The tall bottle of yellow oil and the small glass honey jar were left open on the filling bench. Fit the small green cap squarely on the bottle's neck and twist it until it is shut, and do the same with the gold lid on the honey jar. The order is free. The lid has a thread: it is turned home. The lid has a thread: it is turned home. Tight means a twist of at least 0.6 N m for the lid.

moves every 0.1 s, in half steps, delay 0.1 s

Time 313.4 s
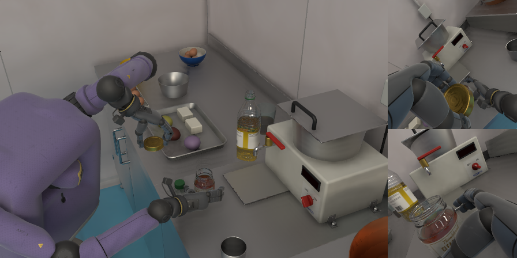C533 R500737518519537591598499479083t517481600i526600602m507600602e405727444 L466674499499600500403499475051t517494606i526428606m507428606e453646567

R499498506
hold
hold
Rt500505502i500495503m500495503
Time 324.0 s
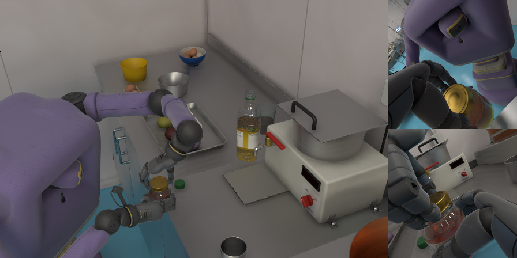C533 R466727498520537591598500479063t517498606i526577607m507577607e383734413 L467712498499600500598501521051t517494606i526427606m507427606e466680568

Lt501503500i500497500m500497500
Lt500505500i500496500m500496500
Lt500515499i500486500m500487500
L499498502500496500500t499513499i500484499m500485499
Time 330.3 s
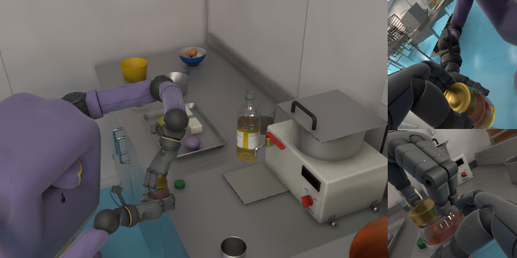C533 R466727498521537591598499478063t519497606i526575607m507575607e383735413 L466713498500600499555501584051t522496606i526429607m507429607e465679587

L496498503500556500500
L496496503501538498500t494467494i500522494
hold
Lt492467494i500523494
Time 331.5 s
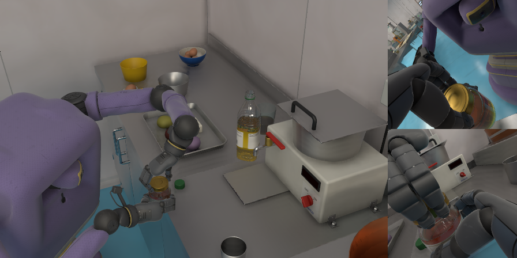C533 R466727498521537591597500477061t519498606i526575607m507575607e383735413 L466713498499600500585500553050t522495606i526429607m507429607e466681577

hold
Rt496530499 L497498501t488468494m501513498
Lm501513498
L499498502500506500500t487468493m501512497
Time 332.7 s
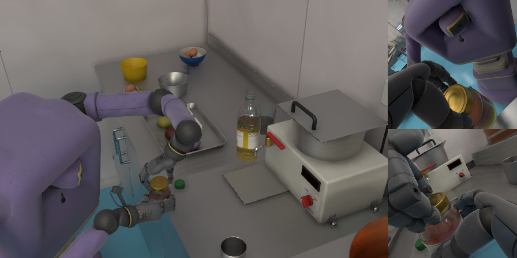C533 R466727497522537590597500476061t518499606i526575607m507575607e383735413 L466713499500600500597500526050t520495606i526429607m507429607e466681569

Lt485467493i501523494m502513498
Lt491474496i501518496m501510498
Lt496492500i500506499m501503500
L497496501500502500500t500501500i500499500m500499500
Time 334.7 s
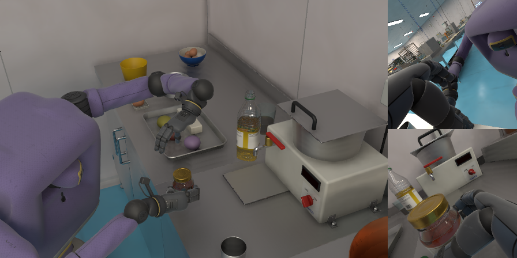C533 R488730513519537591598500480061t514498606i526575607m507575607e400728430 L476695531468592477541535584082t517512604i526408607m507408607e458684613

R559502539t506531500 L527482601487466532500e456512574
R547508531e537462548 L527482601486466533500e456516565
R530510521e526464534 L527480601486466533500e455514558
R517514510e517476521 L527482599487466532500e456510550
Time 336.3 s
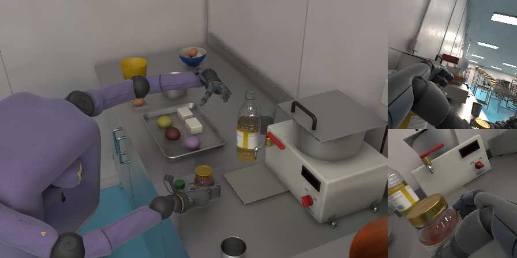C533 R501737521519537591598500479068t517494606i526578607m507578607e409718441 L516695590472524407416541536082t517512604i526408607m507408607e436702637

Rt501480490i500523494m500522495 L563522530485460537500e503538488
Rt497487493i500517495 L563522530485460537500e507536486
Rt500497498 L563520530486462535500e509530482
L557518525486464533500e510526483
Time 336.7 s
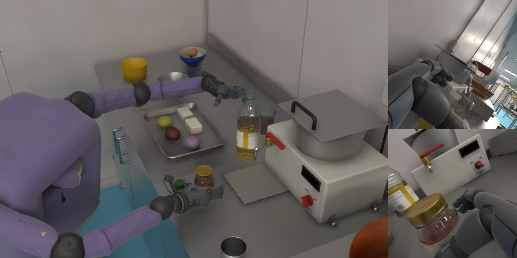C533 R501737520519537591598500479083t516478598i526600602m507600602e409718441 L531700597496508400402517505082t517512604i526408607m507408607e437709635

L548514520489468528500e509522485
L533508515491478520500
L520504509494486513500
hold
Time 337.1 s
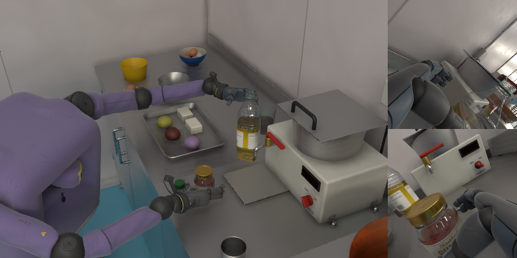C533 R501737521519537591598500479083t517481600i526600602m507600602e409718441 L540703601513502401401500487082t517512604i526408607m507408607e438712633

L498496499
hold
L496496498500500500500
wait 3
R494496499 L493496497
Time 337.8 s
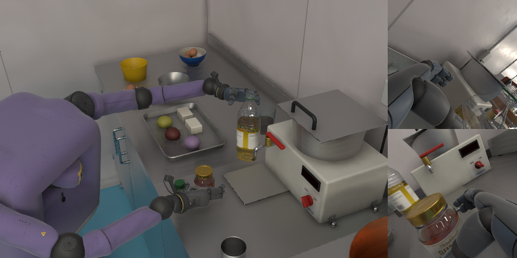C533 R501737521519537591598500479083t517481600i526600602m507600602e409718441 L541703601514502401401500486082t517512604i526408607m507408607e438712633

R493496497 L494494495
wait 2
R496496500
hold
Lt500501499i500499499m500499499
Lt500506497i500493496m500493496
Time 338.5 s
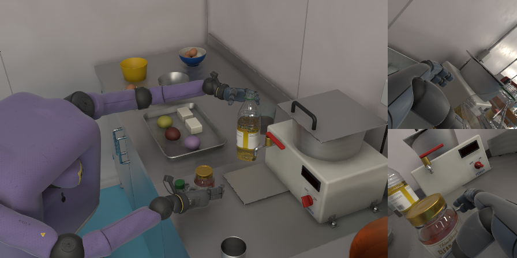C533 R501737520519537591598500479083t517481600i526600602m507600602e409719441 L541703601514502401401500486082t517512604i526408606m507408606e437712633

Lt498513492i500486491m500486491
Lt498516489i500482488m500484489
Lt500514489i500485489m500489492
Lm500491493
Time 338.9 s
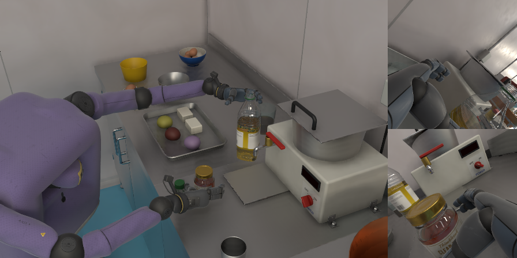C533 R501736520519537591598500479083t517481600i526600602m507600602e409719441 L541703601514502401401500486082t516527594i526391596m507391596e437712633

hold
Li500498498
hold
R494496495 Lt500496504i500505504m500505504
R493494488
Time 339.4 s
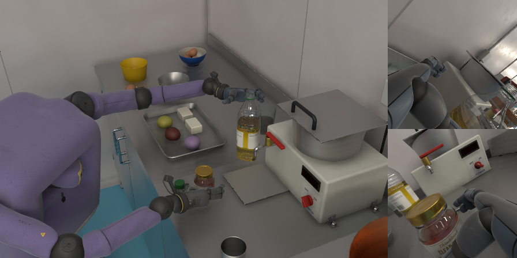C533 R501736520519537591598500479083t517481600i526600602m507600602e409719441 L541703601514502401401500486082t517530591i526387592m507387592e437712633

R489490471 Li500505504m500505504
R486486454 Li500505504m500505504
R482484439 Lt500499501i500504503m500504503
R480482431
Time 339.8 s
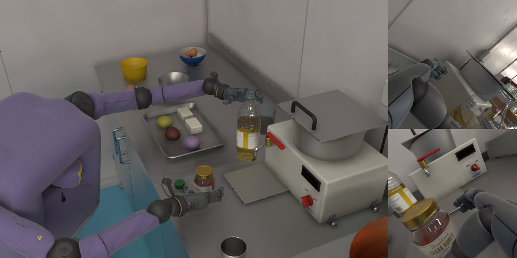C533 R499735512519537591598500479083t517481600i526600602m507600602e407717432 L541703601514502401401500486082t517527595i526394598m507394598e437712633

R477480427t500509505i500488505m500488505 Lt500497502i500505502m500502501
R475478431498498499500t500511506 Lt500499501i500501501
R468470441494496499500i500489504m500489504e482450440 Lt500497502i500504502m500502501
R458460458487494499500i500497501m500497501 Lt500488506i500511504m500506503
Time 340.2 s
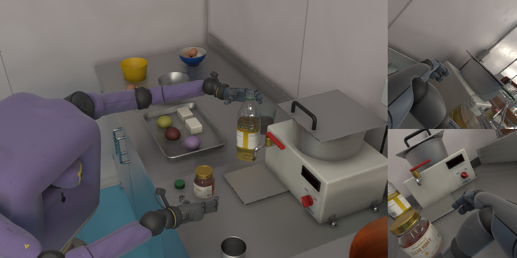C533 R495731497519538591598499480083t517489604i526590606m507590606e402710418 L541703601514502401401500486082t517524596i526397599m507397599e437712633

R445448481481490498500i500498500m500498500 Lt500499500i500501500m500500501
R433438502475486497500 Lt500501499i500497499m500497499
R426432516469484494500t500502501i500501500m500501500
R423430519468484494500t500501500i500499500m500499500
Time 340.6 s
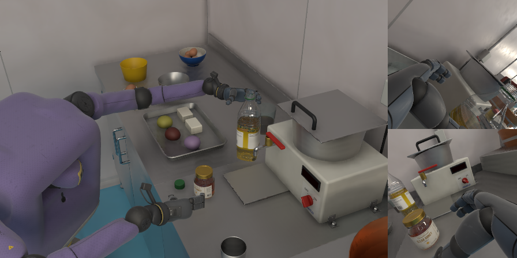C533 R485722493514549586599496487079t517492605i526587607m507587607e398702410 L541703601514502401401500486082t517520598i526399601m507399601e438712633

R423428519467484495500
R422428521469482496500i500499500m500499500
R425434522469482496500e494416499
R433440524467482495500
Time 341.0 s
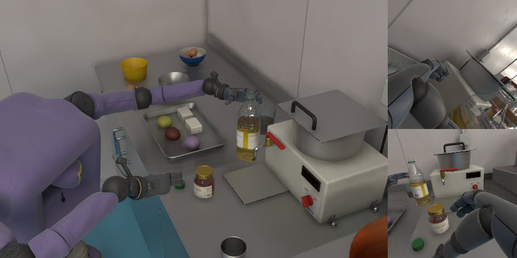C533 R466705497505571571599490503078t517493605i526587607m507587607e395682405 L541703601514502401401500486082t517522597i526396600m507396600e438712633

R452460531467484495500
R479488541467484495500
R507518552467482495500
R529542560467482495500
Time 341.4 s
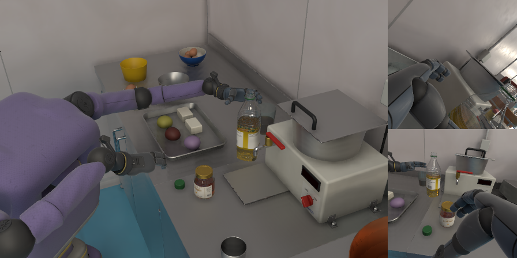C533 R459700503501585553598489516078t517494605i526587607m507587607e397672410 L541703601514502401401500486082t517523597i526396600m507396600e438712633

R543558564469484496500
R546562566469484496500
R547562564468484494500
R547562564468484494500e543536606
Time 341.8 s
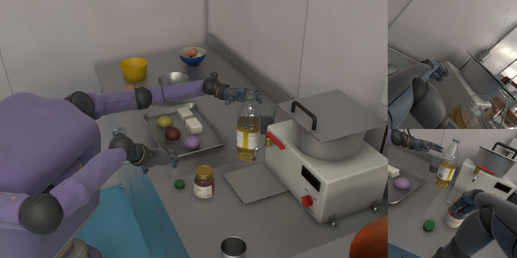C533 R469714518497596528594493533078t517494605i526587607m507587607e411672435 L541703601514502401401500486082t517523597i526396600m507396600e438712633

R544558561469486494500e537554606
R538554555471488495500e524554600
R531542543478490494500
R519526529486492496500
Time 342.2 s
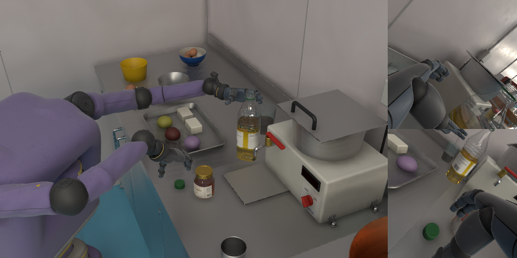C533 R477725529499600507590498543078t517494605i526587607m507587607e416680452 L541703601514502401401500486082t517523597i526396600m507396600e437712633

R509514513492496498500
hold
R498498499
hold
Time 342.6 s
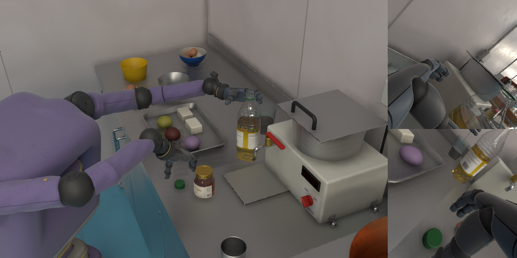C533 R481730533500600500588500547078t517494605i526587607m507587607e417682460 L541703601514502401401500486082t517523597i526396600m507396600e437712633

hold
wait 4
R498498499
Rt500499500i500501500m500501500
R496498498t500497499i500503500m500503500
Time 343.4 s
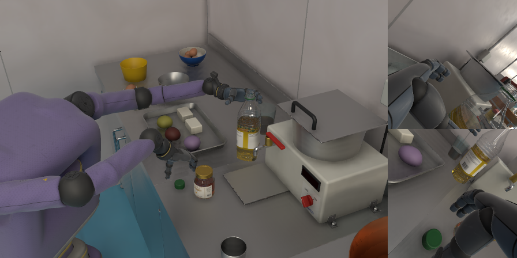C533 R481730533500600500588500547078t517493605i526587607m507587607e417682460 L541703601514502401401500486082t517523597i526396600m507396600e437712633

Rt500496499i500504500m500504500
Ri500504500m500504500
hold
Rt500499500
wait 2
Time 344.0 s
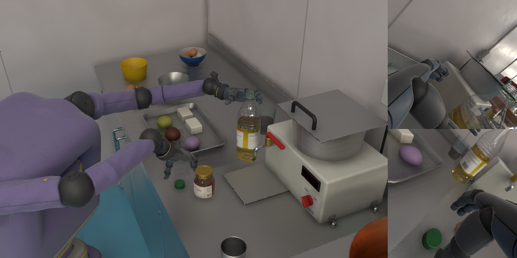C533 R481730533500600500588500547083t517489604i526592607m507592607e417682460 L541703601514502401401500486082t517523597i526396600m507396600e437712633

R496504498t500512502i500488500m500488500 L496498489
R495512497 L497500479
R495522497t500509501i500489500m500489500e501526498 L498502462
R494528499t500507501i500498500m500501500e502538501 L499502446
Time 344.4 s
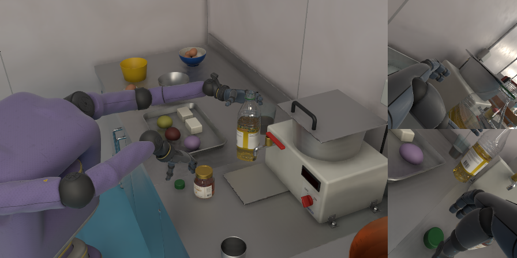C533 R481733533500600500588500547067t517498606i526581607m507581607e417685460 L541703597514502401401500486082t517523597i526396600m507396600e437713633

R492534498t500499500i500498500m500498500e502536501 L499502440
R494532499e498528499 L500502443
R496528498t500497498e499526502 L501500450
R496522498t500501499e498524504 L503500455
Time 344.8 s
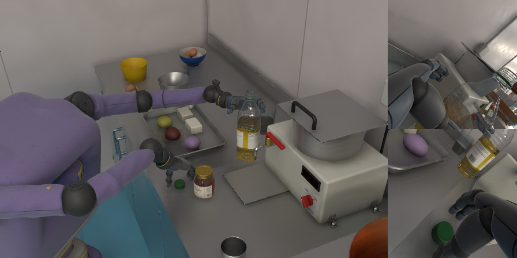C533 R480740533500600500588500547065t517499606i526579607m507579607e417691459 L542705584514502401401500486082t517523597i526396600m507396600e439715631

R496514498t500503500e498522504 L503500461
R496506498t500509501i500492500m500496500e498520504 L500498467
Rt500501500i500499500m500500499 L499500475
R498498499t500509500i500494499m500497499 L499498484
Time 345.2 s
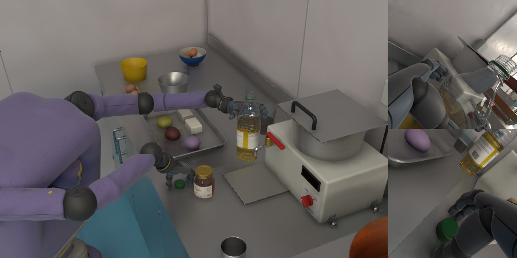C533 R480743533500600500588500547056t517504606i526576607m507576607e417694459 L543705577514502401401500486082t517523597i526396600m507396600e440716628

Rt500497499i500503500m500503500 L497498492
hold
hold
Rt500498500
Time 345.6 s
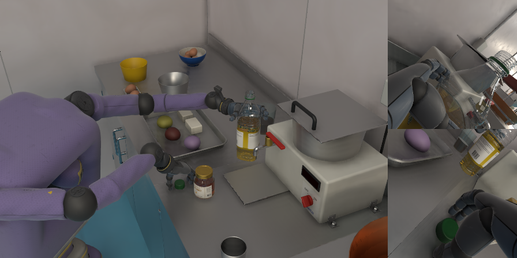C533 R480743533500600500588500547061t517502605i526578607m507578607e417694459 L543706576514502401401500486082t517523597i526396600m507396600e441716628

hold
hold
hold
L497496501
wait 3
R496502498
R496504498
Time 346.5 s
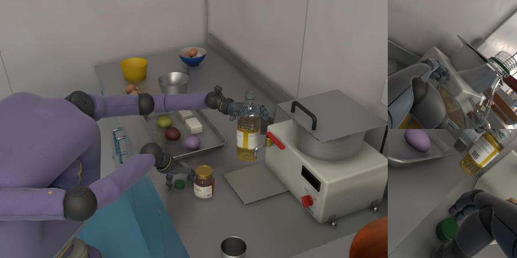C533 R480743533500600500588500547062t517501606i526579607m507579607e417694459 L543706577514502401401500486082t517523597i526396600m507396600e441716628

R496504498
hold
hold
R496500498 L498496495
R498496499t500505500i500495500m500495500 L500496491t500498502i500505503m500505503
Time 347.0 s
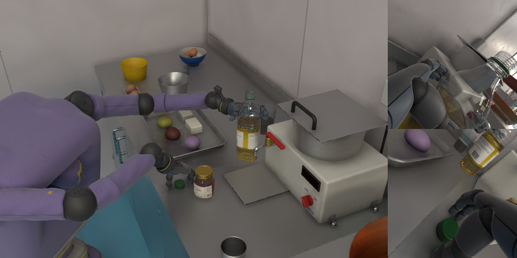C533 R480743533500600500588500547062t517501606i526579607m507579607e417695459 L543706576514502401401500486082t517523597i526396600m507396600e441716628

Lt500496503
Li500505503m500505503
R496496500t500504500i500495500m500495500 Lt500496502i500505503m500505503
Rt500504500i500495500m500495500 Li500505503m500505503
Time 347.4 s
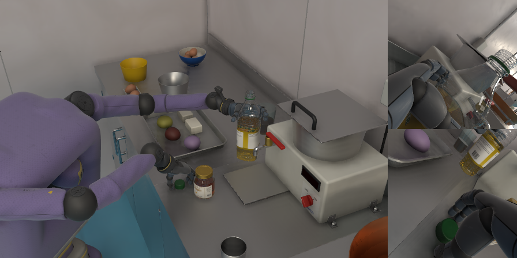C533 R480743533500600500588500547053t517506606i526574607m507574607e417694460 L544706576514502401401500486082t517519600i526401603m507401603e441716627

Rt500504500i500495500m500495500 L496496498t500498501i500505503m500505503
Rt500504500i500495500m500495500 Lt500502499i500505502m500505502
Rt500504500i500495500m500495500 Lt500504498i500505501m500505501
Rt500504500i500495500m500495500 Li500504501m500504501
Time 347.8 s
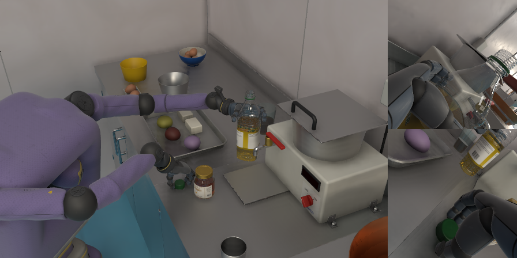C533 R480743533500600500588500547042t517510606i526568607m507568607e417694460 L544706576514502401401500486082t517518600i526407606m507407606e441716627

Rt500504500i500495500m500495500 Li500507501m500507501
Rt500504500i500494500m500494500
Rt500504500i500494500m500494500 Li500505500m500505500
Rt500499500i500499500m500494500 Lt500501499i500499500m500499500
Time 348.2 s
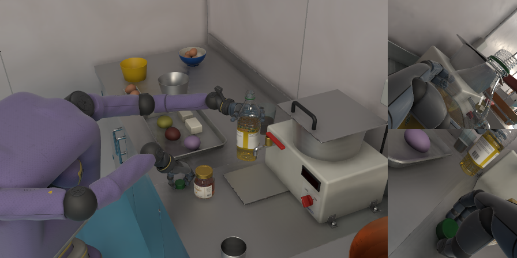C533 R480743533500600500588500547032t517514606i526561607m507561607e417694460 L544706576514502401401500486082t517521599i526414607m507414607e441716627

Rm500494500 Lt500495502i500504500m500502500
Rm500494500 Lt501485506i500512501m500506501
Rt500501500 Lt501475508i500522500m500512501
Rm500494500 Lt501475507i500523499m500511501
